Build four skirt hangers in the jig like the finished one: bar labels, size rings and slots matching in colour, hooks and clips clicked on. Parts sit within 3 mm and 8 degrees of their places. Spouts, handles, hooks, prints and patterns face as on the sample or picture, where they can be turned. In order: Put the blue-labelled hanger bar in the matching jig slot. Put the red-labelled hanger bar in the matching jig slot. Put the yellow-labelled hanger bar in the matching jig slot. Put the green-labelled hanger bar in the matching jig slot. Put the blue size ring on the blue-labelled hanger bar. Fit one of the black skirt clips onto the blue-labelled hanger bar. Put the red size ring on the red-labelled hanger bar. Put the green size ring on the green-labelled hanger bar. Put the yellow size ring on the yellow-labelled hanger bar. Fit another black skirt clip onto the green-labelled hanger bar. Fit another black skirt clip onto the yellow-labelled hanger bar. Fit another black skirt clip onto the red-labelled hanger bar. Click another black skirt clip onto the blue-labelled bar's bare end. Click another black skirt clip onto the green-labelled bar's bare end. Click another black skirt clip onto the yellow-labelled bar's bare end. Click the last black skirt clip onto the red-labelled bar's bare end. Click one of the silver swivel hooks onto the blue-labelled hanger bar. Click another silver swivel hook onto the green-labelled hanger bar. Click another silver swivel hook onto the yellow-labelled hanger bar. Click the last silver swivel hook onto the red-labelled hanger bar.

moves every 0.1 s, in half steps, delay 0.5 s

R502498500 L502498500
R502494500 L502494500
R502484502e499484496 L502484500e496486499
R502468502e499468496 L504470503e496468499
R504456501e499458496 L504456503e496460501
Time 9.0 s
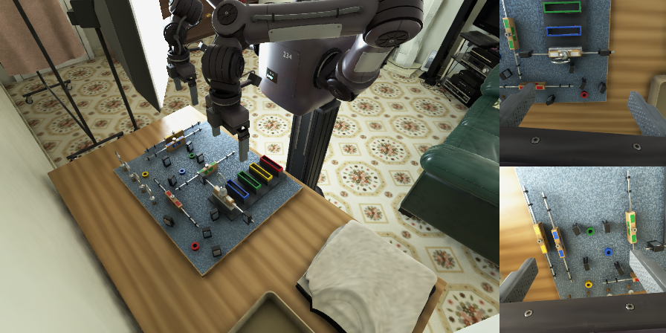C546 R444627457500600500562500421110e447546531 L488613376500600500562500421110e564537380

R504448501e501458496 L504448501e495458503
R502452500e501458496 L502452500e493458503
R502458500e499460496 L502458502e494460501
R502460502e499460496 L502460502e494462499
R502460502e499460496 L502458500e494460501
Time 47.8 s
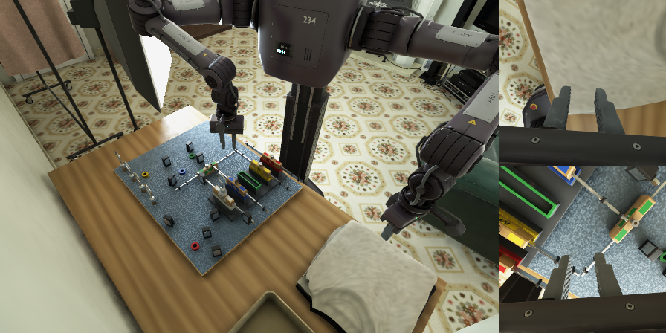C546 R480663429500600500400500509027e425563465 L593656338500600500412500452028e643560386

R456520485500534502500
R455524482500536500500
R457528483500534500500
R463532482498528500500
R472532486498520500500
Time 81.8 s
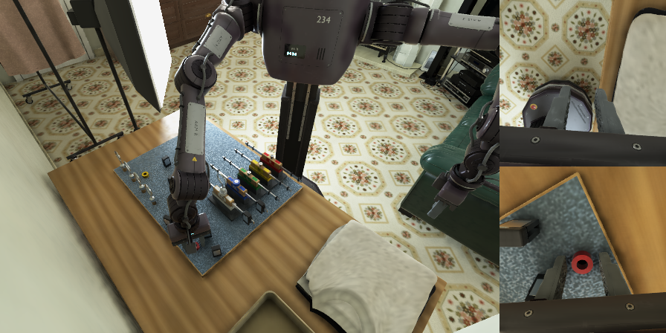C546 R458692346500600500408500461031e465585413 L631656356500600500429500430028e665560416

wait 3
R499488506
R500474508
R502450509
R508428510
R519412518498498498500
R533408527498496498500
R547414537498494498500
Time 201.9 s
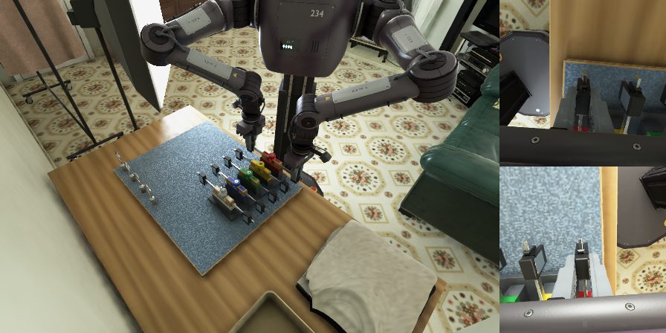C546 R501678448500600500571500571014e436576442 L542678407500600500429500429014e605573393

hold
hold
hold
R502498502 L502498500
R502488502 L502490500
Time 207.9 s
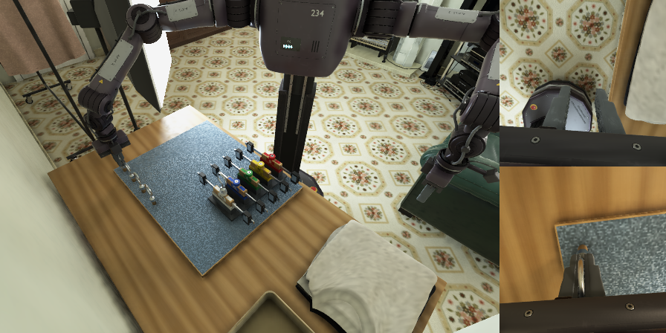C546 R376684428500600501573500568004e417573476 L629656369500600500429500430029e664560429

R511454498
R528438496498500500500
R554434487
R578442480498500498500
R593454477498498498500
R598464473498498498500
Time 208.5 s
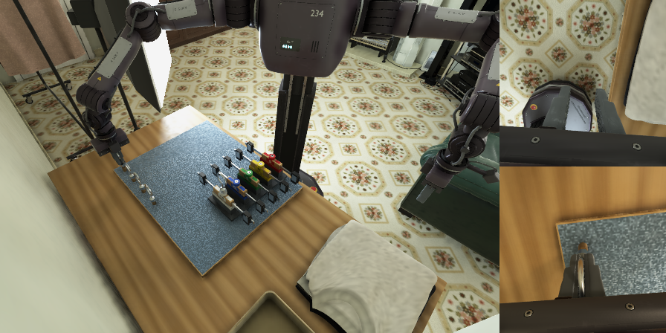C546 R377679428500600501573500568004e416570478 L628656369500600500429500430029e664561429

R599472474499500496500
R599478474497500495500
R599482474
R601484474498500498500
R602486472497498495500
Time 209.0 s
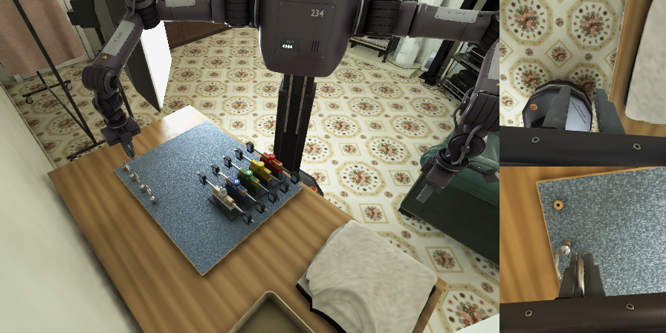C546 R398665422501600498572500569004e415566488 L629656369500600500429500430029e664560429

R602488472497498495500
R601492474496500497500
R602492472496500497500e510494451
R601494474
R601496474498498498500
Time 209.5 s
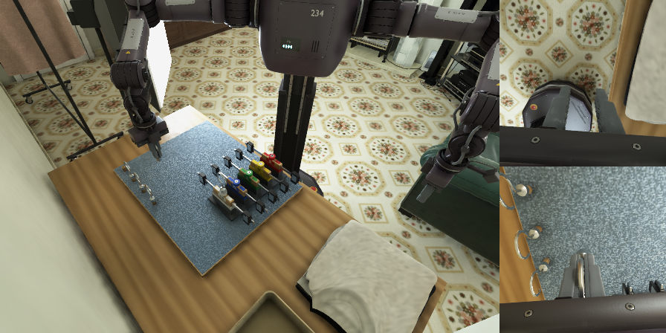C546 R426660414504600496572500569004e415565486 L629656369500600500429500430029e664560429

R601498474497498495500
R600500472
R599502474496500497500e529502429
R598504473496500497500e536502428
R588506478e539508433
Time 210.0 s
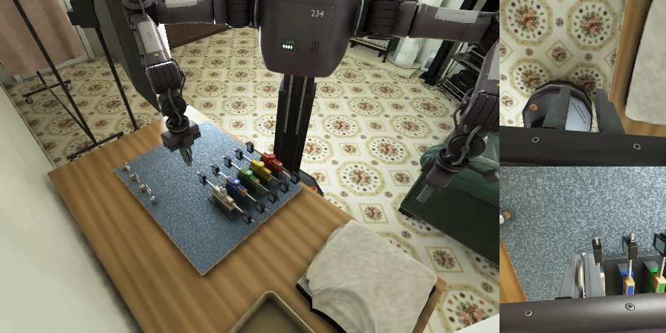C546 R454659406506600494572500570004e418565472 L629656369500600500429500430029e664561429

R573510483498498498500e534510446
R548510488
R526510495498500498500
R510504500
hold
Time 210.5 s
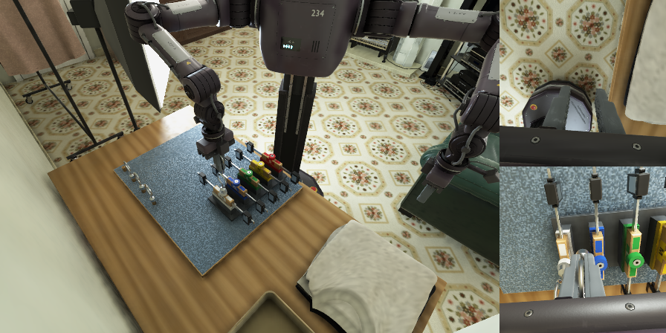C546 R482660398508599492572500570004e427567453 L629656369500600500429500430029e664560429

L499498504
R498500502
hold
R498504502
R497508504500498502500
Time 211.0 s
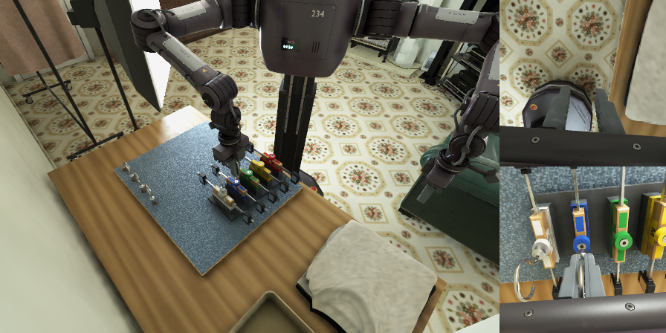C546 R489662396510599491571499570004e430568448 L629656369500600500429500430029e664561429

R497510504
R498508502
R497504505
R494502507
R494504507502500500500
R497504504504500503500
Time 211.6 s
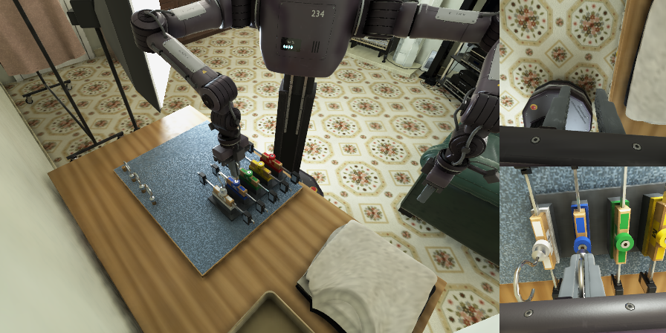C546 R489664396509599491571500571004e430569448 L629656369500600500429500430029e664561429

R502504500509500508500
R502506498514500513500
R502506498512500513500
R502506498508500510500
hold
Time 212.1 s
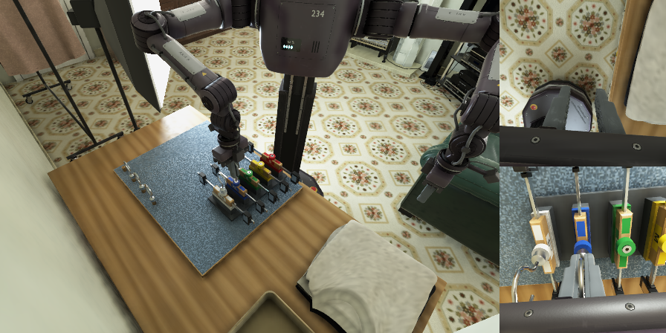C546 R489665397509599491571500571004e430569448 L629656369500600500429500430029e664561429

hold
hold
hold
hold
hold
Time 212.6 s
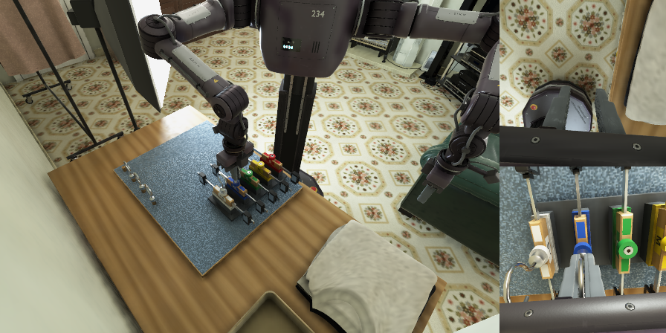C546 R489667396499600501571500571004e438569439 L629656369500600500429500430029e664561429

hold
R497500504
hold
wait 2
R499504504
R500508502
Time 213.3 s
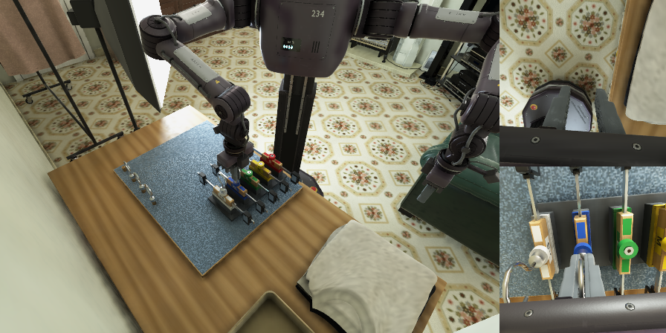C546 R489667396499600501571500571004e438569439 L629656369500600500429500430029e664561429

R500514502
R499522504
R497526504
R497530504
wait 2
R497520504
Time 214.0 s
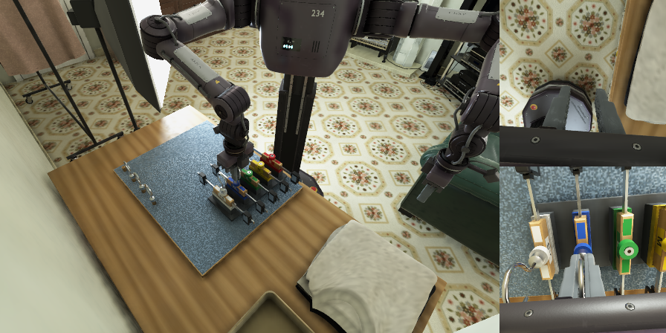C546 R489667396499600501571500571004e438570439 L629656369500600500429500430029e664561429

R497510504502500500500
R497500504
R497494504
R499492504
hold
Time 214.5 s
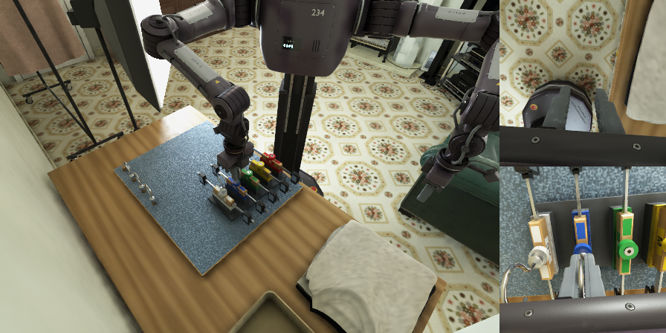C546 R489667396499600500571500571004e438570439 L629656369500600500429500430029e663561428

hold
hold
hold
R498502502
R498506502500500500513
